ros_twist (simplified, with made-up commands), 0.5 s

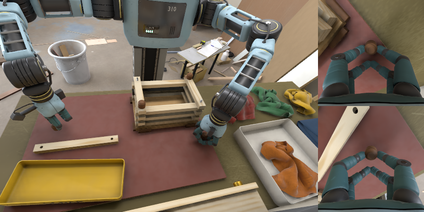R 430 -405 57, -1 1 -100, -72 -70 0, 20, tips 18 -17 131, 19 18 131, -19 4 127, -19 -7 127. L 547 128 33, 0 0 -100, 65 76 0, 20, tips 18 18 131, 19 -18 131, -19 -6 127, -19 5 127. Base. Camera 790 -162 551, -62 20 -76, 17 98 12

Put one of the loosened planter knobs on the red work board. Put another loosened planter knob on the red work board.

right_twist: {linear: {x: 0.001, y: -0.006, z: -0.025}, angular: {x: 0.00, y: 0.01, z: -0.07}}
right_gripper: {position: 0.005}
right_thumb: {thumb_x: 0.000, thumb_y: 0.000, thumb_z: 0.000}
right_index: {index_x: 0.000, index_y: 0.000, index_z: 0.000}
right_middle: {middle_x: 0.000, middle_y: 0.000, middle_z: 0.000}
right_ring: {ring_x: 0.000, ring_y: 0.000, ring_z: 0.000}
left_twist: {linear: {x: 0.000, y: -0.001, z: 0.000}, angular: {x: 0.00, y: 0.00, z: -0.02}}
left_gripper: {position: 0.005}
left_thumb: {thumb_x: 0.000, thumb_y: 0.000, thumb_z: 0.000}
left_index: {index_x: 0.000, index_y: 0.000, index_z: 0.000}
left_middle: {middle_x: 0.000, middle_y: 0.000, middle_z: 0.000}
left_ring: {ring_x: 0.000, ring_y: 0.000, ring_z: 0.000}
cmd_vel: {linear: {x: 0.000, y: 0.000}, angular: {z: 0.000}}
